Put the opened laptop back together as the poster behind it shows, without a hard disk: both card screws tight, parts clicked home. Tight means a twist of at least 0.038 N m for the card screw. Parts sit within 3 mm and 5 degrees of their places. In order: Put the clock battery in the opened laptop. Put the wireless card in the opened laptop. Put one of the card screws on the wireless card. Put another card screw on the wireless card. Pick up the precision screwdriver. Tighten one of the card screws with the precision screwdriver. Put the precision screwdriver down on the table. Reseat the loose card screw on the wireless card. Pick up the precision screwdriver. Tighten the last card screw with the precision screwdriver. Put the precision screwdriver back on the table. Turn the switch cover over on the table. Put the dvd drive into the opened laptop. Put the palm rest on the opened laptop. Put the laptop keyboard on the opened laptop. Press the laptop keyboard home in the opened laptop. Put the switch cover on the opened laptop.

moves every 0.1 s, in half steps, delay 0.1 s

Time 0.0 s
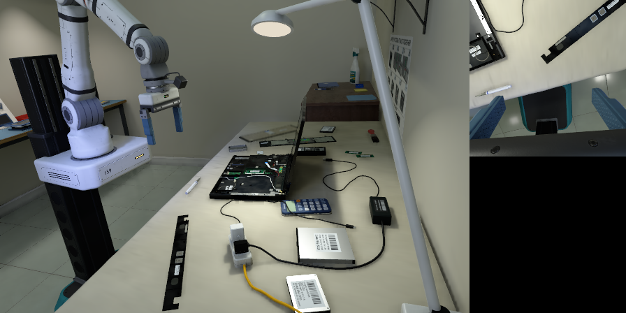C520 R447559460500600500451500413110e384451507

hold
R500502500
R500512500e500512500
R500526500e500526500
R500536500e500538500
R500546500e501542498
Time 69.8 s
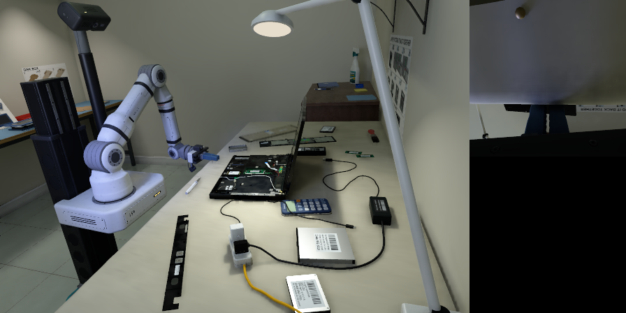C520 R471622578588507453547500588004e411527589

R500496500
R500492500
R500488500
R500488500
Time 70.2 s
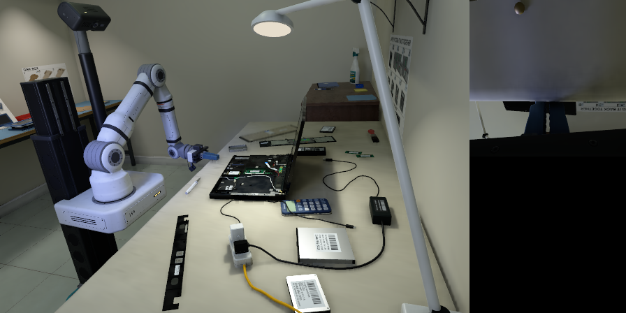C520 R471621578588507453547500588004e411526588

hold
hold
hold
R503492493503504499500
R503484486506512500500
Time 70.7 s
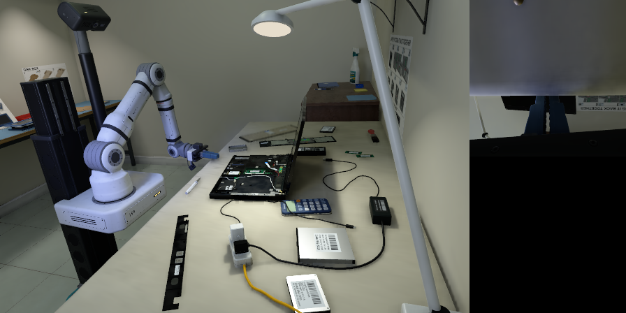C520 R471619578588507453547500588004e410525588

R507474475515526501500
R511470466522538500500
R514472458527548497500
R513478456531556497500
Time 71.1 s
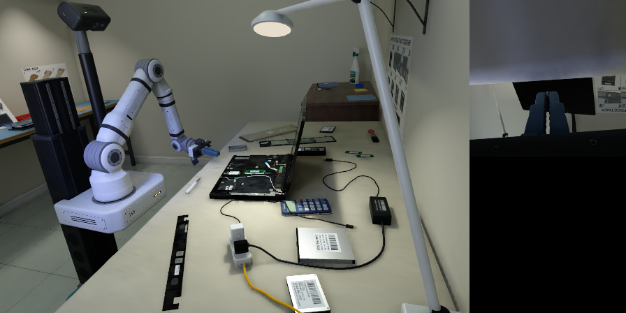C520 R473614571576514436565490575004e412518580

R511482455534558496500
R510486457534558494500
R511490459535558492500
R510494461533558491500
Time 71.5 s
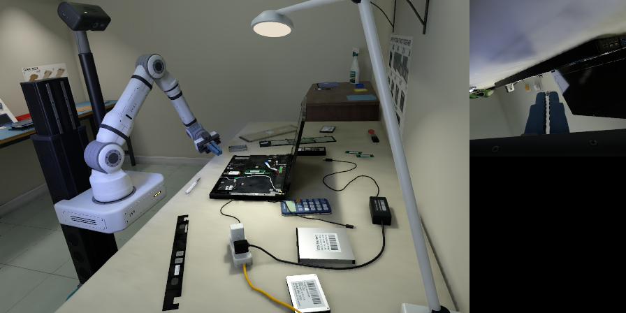C520 R475611563549528417587474542004e416516574

R510494461533556491500
R512496464534556489500
R512496464535558487500
R513498466535558486500
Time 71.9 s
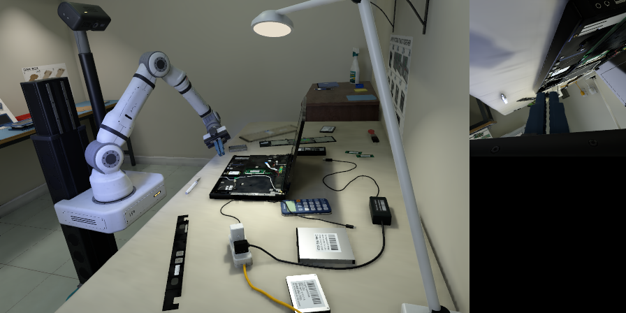C520 R478609555515548413593463495004e422513564

R514498469536558484500
R514500469534558483500
R516500470534556483500
R517500472533554480500
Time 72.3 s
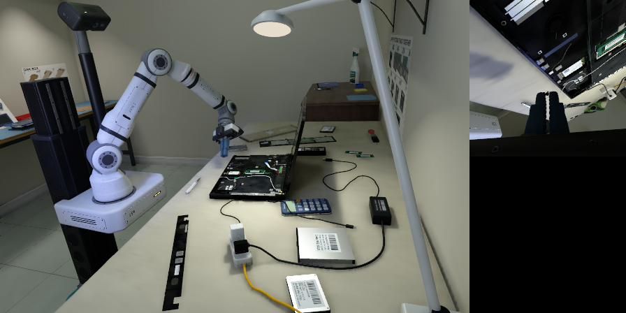C520 R481609547484571431572461442004e427510549

R519500473533554480500
R519502473533554480500
R521500474531554480500
R523500474529554479500
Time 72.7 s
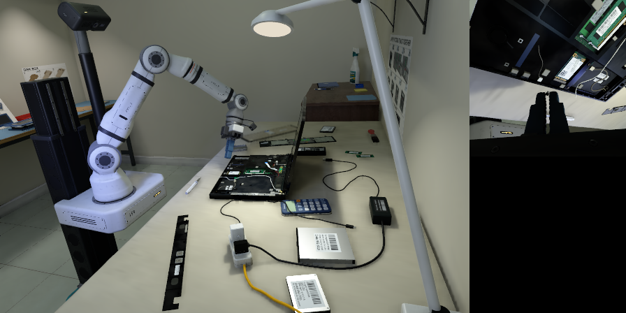C520 R484610542474586456541469414004e427507540

R525502473530554477500
R525502473530552477500
R523500472527546478500
R523500474522540482500
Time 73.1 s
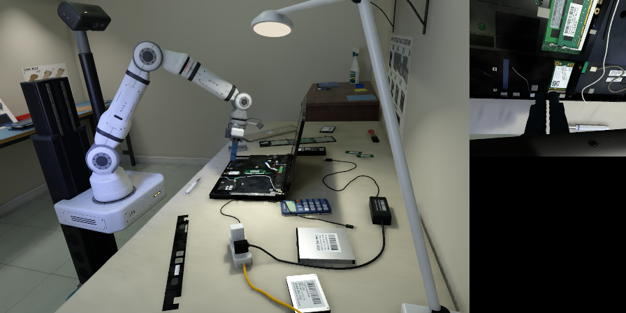C520 R489610536477597487500487401004e425504530

R519500479515526489500
R513500488509514493500
R505500493503506497500
hold
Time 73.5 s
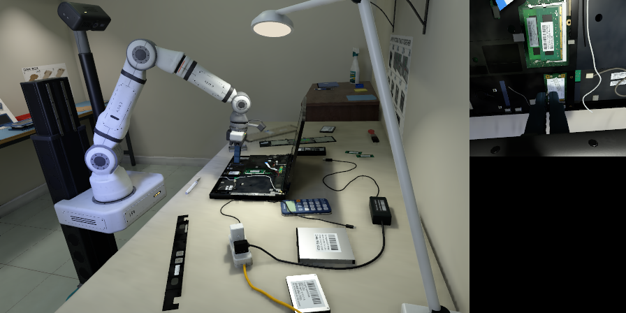C520 R493610532486599503478500402004e424502524

R500500500
hold
hold
R500506500
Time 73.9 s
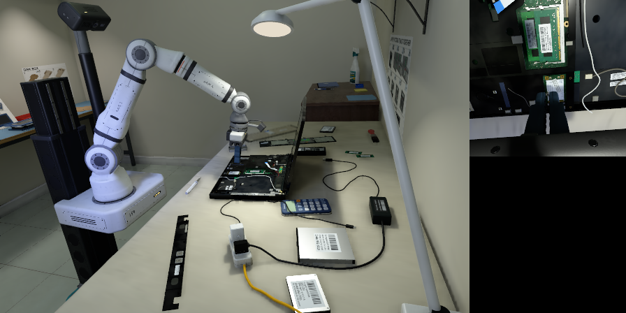C520 R493610532486599503477500403004e423502524

R500514500
R500524500
R497532501
R499534502
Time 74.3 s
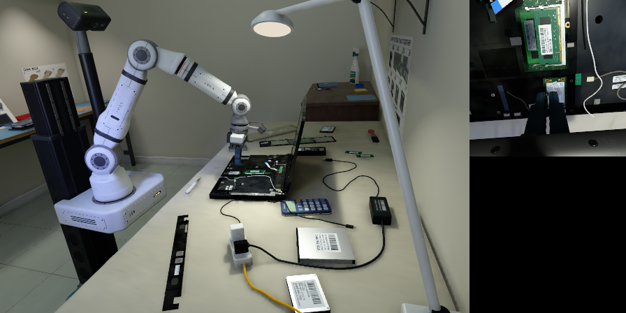C520 R493614532486599503477500403004e426504524

R500530500
R500522500
R500514500
R500506500
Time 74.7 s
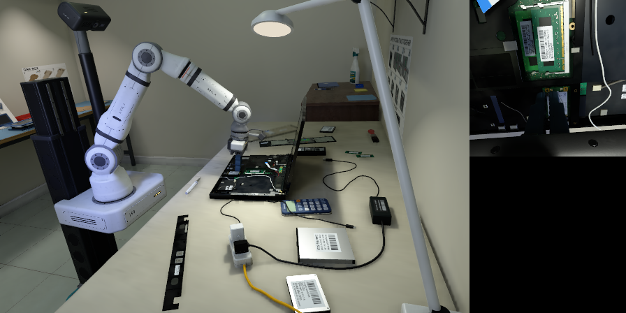C520 R493620532486599503477500403004e428505524

R500504500
hold
hold
R500502500500500500505
hold
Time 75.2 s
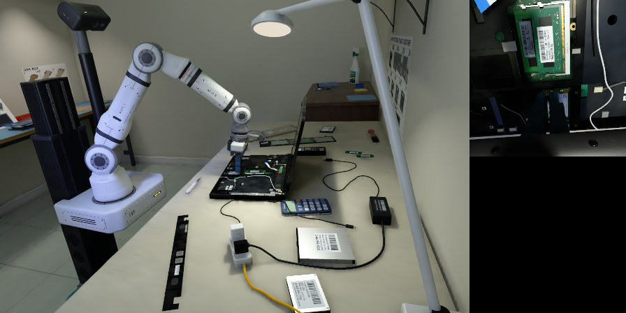C520 R493620532486599503477500403005e428505524

hold
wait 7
R500496500
R500488500
R500484500
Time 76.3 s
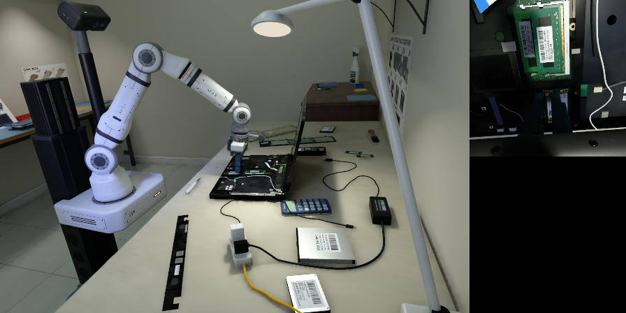C520 R493620532486599503477500403009e428505524

R500484500
R500490500
hold
hold
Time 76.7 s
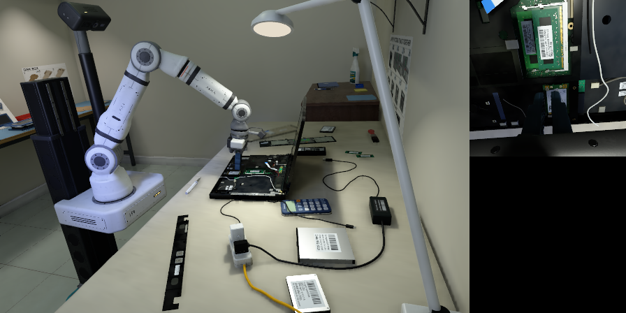C520 R493617532486599503477500403009e427504524

hold
R499494508500504500500
R497486518498512499503
R497480537496526499503
R496480556494542498503
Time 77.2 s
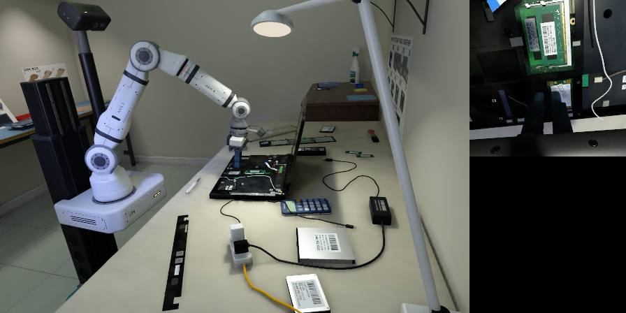C520 R493615536487599503468499405012e425503526

R496482573493556497496
R495486581493564497500
R494492583493568497500
R493496585493570497500
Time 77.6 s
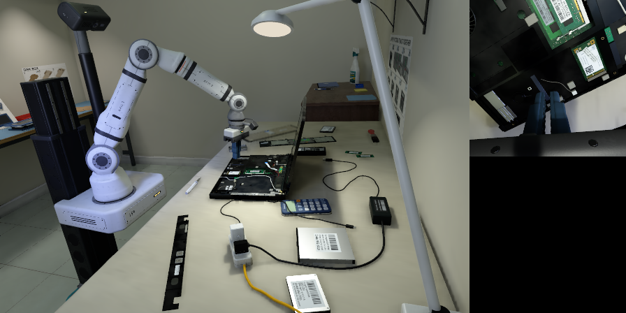C520 R492612550490599502434495425005e423502530

R493498587493572497500
R493498587491574496500
R495500588491574496500
R492500589493574497500
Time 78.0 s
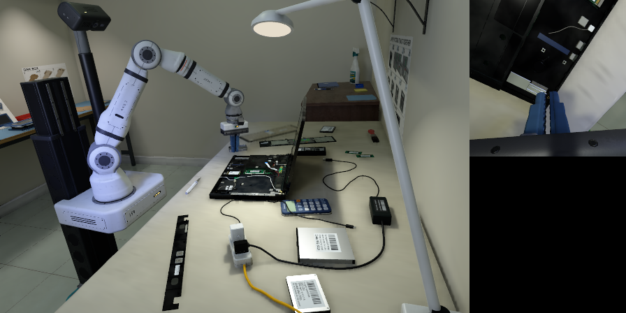C520 R491611569493600500405494469005e422503539

R493502587493572497500
R493506585493570497500
R494508583493568497500
R493510581493566497500
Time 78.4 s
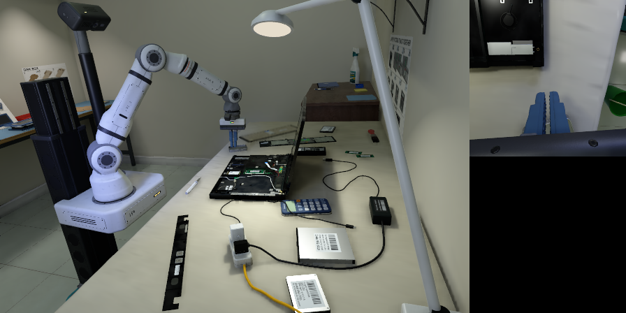C520 R489613590494600496404496528005e424508551

R493514576493558497500
R494516568494548498500
R496514550496532499500
R498510529499518497500
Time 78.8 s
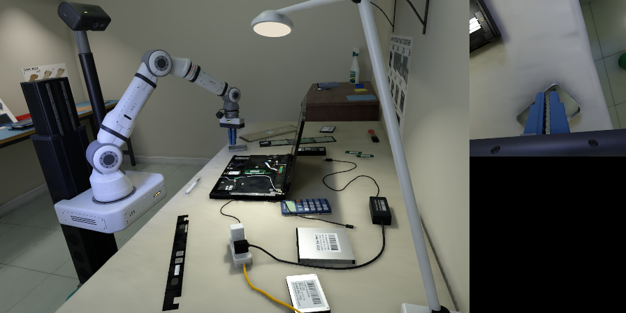C520 R488615603494600493418499558005e425512558

R500506513501508498500
R499502504500502500500
hold
hold
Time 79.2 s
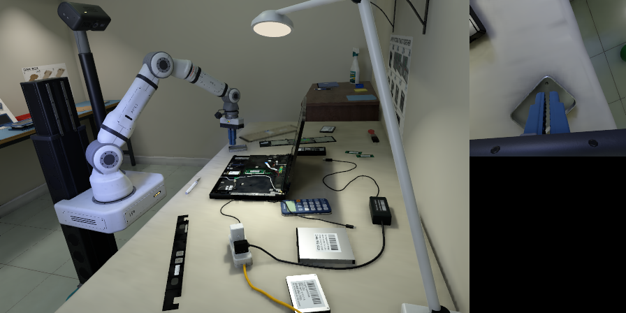C520 R488616605495600493422500562005e426514560

R501508498
R501518498
R498524499
R498522499
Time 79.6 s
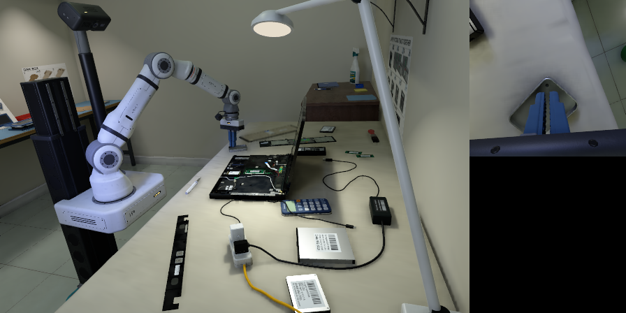C520 R488619605494600493422500562005e427515561

R500518500
R501516498
R499510497
R497506497
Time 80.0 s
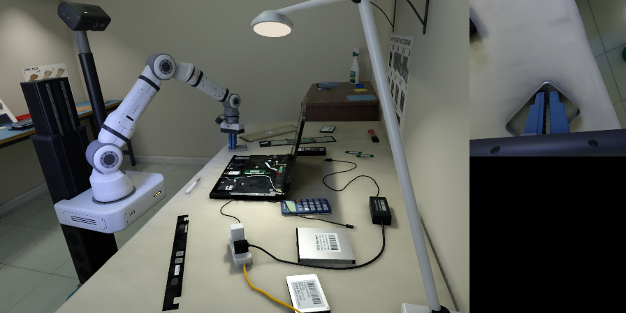C520 R488623605494600493422500562005e428516561

hold
R498502499
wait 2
R500500500
R500498500500498500500
R504498501500494500500
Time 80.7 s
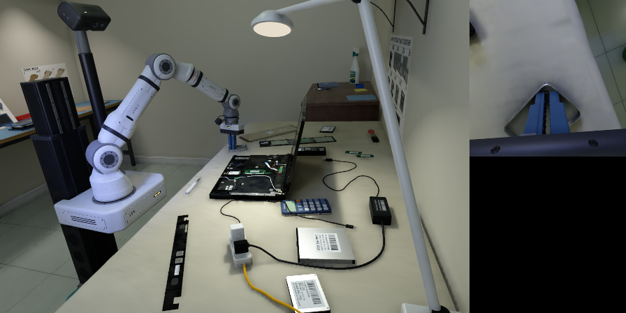C520 R488623605495600493421500562005e428516561

R505498504500490500500
R503500503500486500500
R499500502500484500500
R497498501500484500500
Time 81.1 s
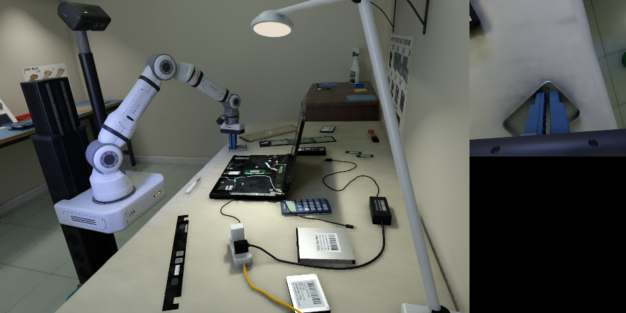C520 R488623605495600493417500555005e428516562

R497498501500488500500
hold
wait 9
R504500501
R505500504500500500505
